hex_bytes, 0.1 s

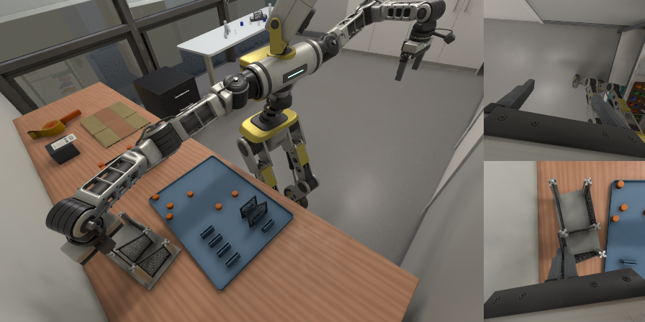R -424 531 266, -29 94 17, 52 0 85, 2. L 600 481 900, 0 100 0, -81 0 -59, 110. Base. Camera 1551, -9 70 71, 99 13 0

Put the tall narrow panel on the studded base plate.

7C680189F800800800FF6800800800800800800000800800800
